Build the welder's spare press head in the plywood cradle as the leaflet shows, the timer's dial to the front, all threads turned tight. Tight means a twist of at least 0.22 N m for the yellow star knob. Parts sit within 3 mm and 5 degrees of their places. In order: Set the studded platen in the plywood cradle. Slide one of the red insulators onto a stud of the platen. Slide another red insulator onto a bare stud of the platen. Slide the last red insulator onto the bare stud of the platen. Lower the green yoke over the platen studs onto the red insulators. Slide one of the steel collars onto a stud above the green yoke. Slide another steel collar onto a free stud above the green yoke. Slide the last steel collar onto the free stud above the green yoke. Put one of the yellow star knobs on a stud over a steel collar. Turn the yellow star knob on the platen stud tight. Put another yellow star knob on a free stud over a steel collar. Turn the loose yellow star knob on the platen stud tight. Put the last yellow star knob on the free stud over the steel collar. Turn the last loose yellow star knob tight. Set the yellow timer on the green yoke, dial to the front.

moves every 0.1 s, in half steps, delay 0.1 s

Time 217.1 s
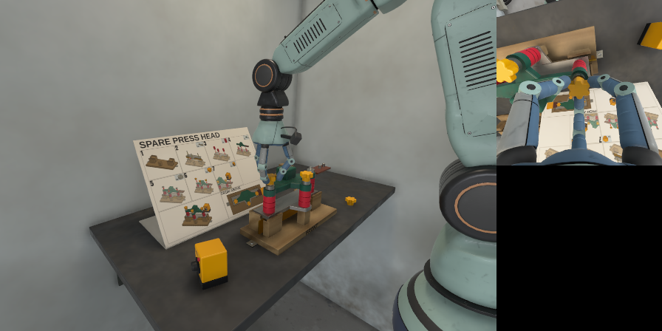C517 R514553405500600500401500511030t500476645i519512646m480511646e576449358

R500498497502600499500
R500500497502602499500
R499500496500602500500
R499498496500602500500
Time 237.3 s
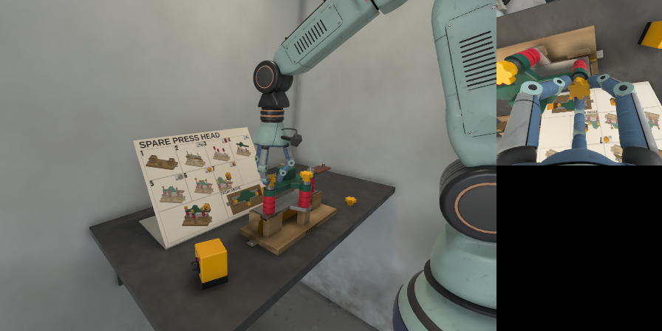C517 R515553405499600500401500511030t500477646i520512646m481512646e576449358

R500500497502602499500
R500500497502602499500
R500498497500602500500
R502500499500602500500
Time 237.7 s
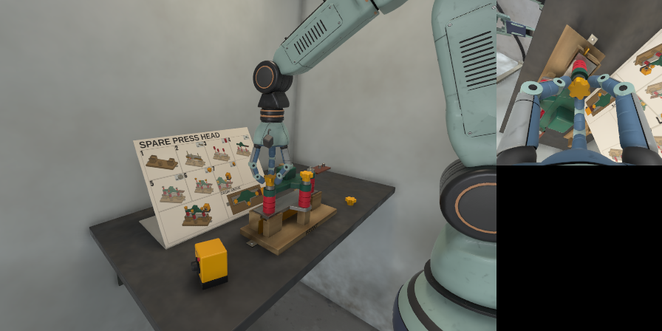C517 R515553405499600500436500577030t500477646i520512646m481512646e576449358

R502500499499602498500
R499498498499602498500
R499500498502600499500
R502500499502602499500
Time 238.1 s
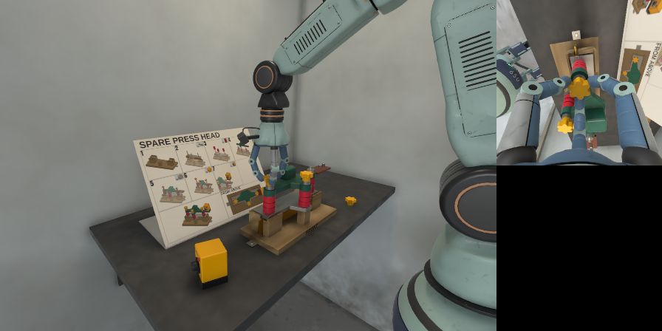C517 R515554405500600500506500600030t500477646i520512646m481512646e576449358

R500498500500602500500
R500500500500600500500t500528485m532479477
R500500500500602500500
R500500500499604498500
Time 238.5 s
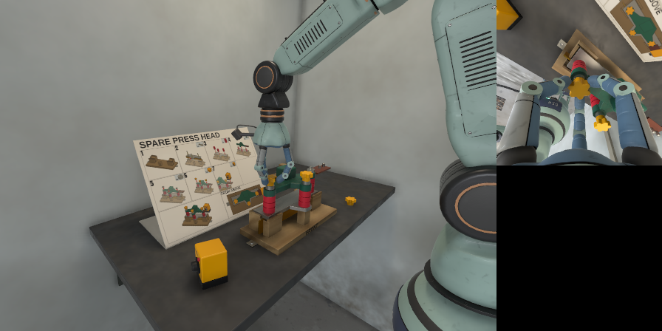C517 R515554405499600500574501567030t500477646i520512646m481512646e576449358

R500500500499600498500
R500500500502602499500
R502500499502602499500
R502500499500588500500
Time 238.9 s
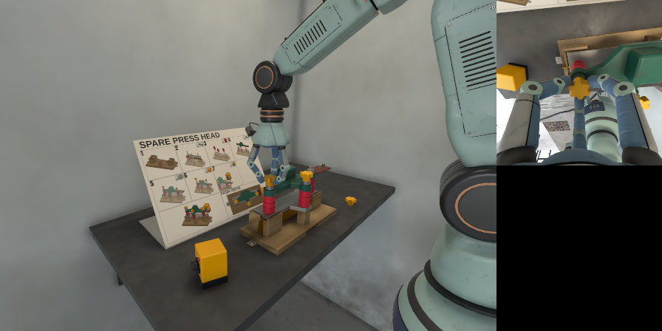C517 R515554405500600500600500498030t500477646i520511646m481512646e576449358

R500500500500570500500
R500500500500544500500
R500500500500520500500t500526486i468482478m529481479
Rt500520490i474485485m523485486
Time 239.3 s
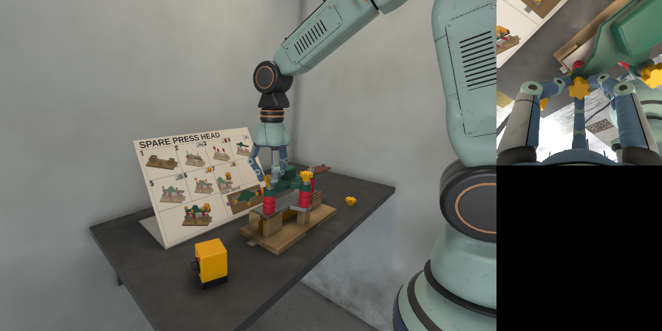C517 R515554405499600500593501463030t500477646i520512646m481512646e576449358

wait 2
Rt500511496i486492494m512492494
Rt500501500i499500500m501500500
Rt500498500i502501500m498501500
R500500500t500496500i503502500m497502500
Rt500493500i506504500m494503500
Rt500494500i506503500m494503500
